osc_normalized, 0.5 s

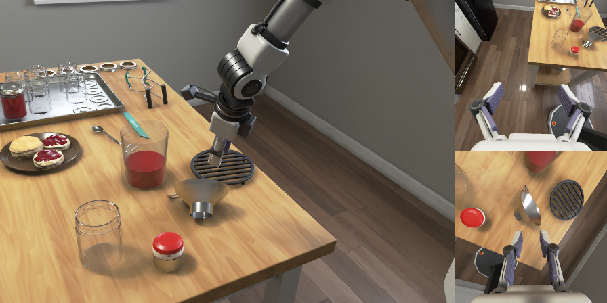R 549 -352 1124, 20 -29 -93, -16 -95 26, 33. L 544 269 1256, 58 -51 -64, -66 -75 0, 96. Camera 365 409 1596, 18 -84 -51, -96 -26 8

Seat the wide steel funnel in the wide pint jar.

[0.004, -0.113, 0.002, 0.277, -0.038, 0.475, 0.31, 0.000, -0.005, 0.001, 0.000, 0.000, 0.000, -1.00]
